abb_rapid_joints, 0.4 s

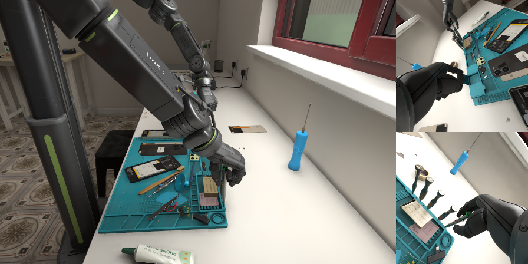R joints -1 69 -48 78 9 -6 68, 366 -488 845, 0 0 -100, 100 -3 0, 16, tips 13 24 104, 20 54 105, 5 53 105, -8 34 55, -18 33 50. L joints 58 -2 -120 53 114 -18 -45, 421 -120 842, -6 0 -100, -13 99 1, 0, tips 28 -65 79, 24 -89 104, 5 -33 54, -8 -32 49, -18 -31 46. Torso joints 925. Base. Camera 189 -866 1180, 25 86 -45, 96 -26 2
T_ROB_R: MoveAbsJ [-1.4,68.9,-48.2,78.3,8.8,-6.1,68.4], vmax, fine, tool0;
T_ROB_R: g_MoveTo 16.3;
T_ROB_R: Set_thumb [12.9,24.5,103.9];
T_ROB_R: Set_index [19.5,53.5,105.2];
T_ROB_R: Set_middle [5.3,53.2,105.0];
T_ROB_R: Set_ring [-8.0,33.5,55.1];
T_ROB_R: Set_little [-18.2,32.6,49.8];
T_ROB_L: MoveAbsJ [58.2,-2.3,-120.0,52.7,113.9,-18.3,-45.3], vmax, fine, tool0;
T_ROB_L: g_MoveTo 0.0;
T_ROB_L: Set_thumb [27.7,-65.2,79.1];
T_ROB_L: Set_index [23.6,-89.1,104.2];
T_ROB_L: Set_middle [4.6,-33.4,53.7];
T_ROB_L: Set_ring [-7.9,-31.7,49.4];
T_ROB_L: Set_little [-18.2,-31.3,46.2];
Set_torso [924.9];
Set_base [0.0,0.0,0.0];

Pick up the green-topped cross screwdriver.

T_ROB_R: g_MoveTo 4.7;
T_ROB_R: Set_thumb [12.9,29.0,104.5];
T_ROB_R: Set_index [19.6,45.6,105.3];
T_ROB_R: Set_middle [5.3,45.0,105.1];
T_ROB_R: Set_ring [-8.1,33.4,55.1];
T_ROB_R: Set_little [-18.1,32.7,49.4];
T_ROB_L: Set_thumb [27.7,-65.3,78.9];
T_ROB_L: Set_index [24.0,-92.3,102.3];
T_ROB_L: Set_middle [4.6,-33.4,53.6];
T_ROB_L: Set_ring [-7.9,-31.8,49.3];
T_ROB_L: Set_little [-18.1,-31.3,46.1];
